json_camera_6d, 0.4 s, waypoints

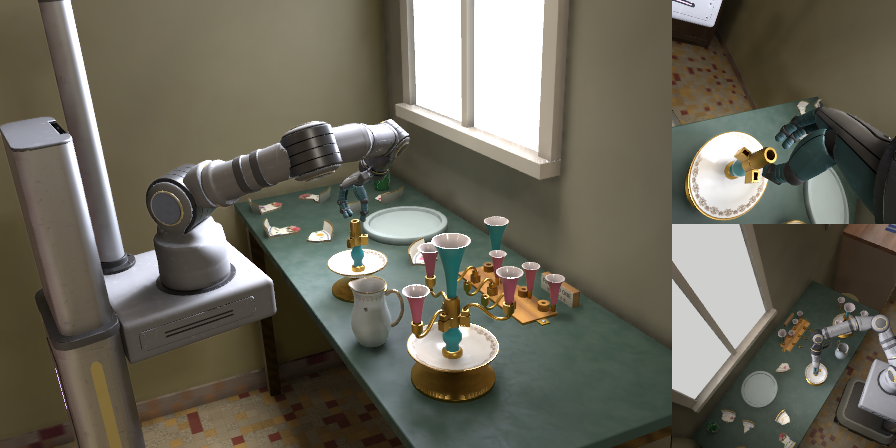R 43 -21 1539, 8 92 38, -70 -22 68, 33, tips 12 16 105, 20 62 106, 5 62 105. Base. Camera 761, -7 -92 -38
{"arm": {"position": [0.043, -0.021, 1.539], "rotation": [-0.705, 0.321, -0.633, -0.705, -0.218, 0.675], "gripper": 0.033, "thumb": [0.012, 0.016, 0.105], "index": [0.020, 0.062, 0.106], "middle": [0.005, 0.062, 0.105]}, "base": [0.000, 0.000, 0.000]}

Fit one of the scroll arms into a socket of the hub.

{"arm": {"position": [0.095, -0.030, 1.560], "rotation": [-0.951, 0.181, -0.252, -0.302, -0.345, 0.889], "gripper": 0.033, "thumb": [0.013, 0.016, 0.105], "index": [0.020, 0.062, 0.106], "middle": [0.005, 0.062, 0.105]}, "base": [-0.001, 0.001, 0.000]}
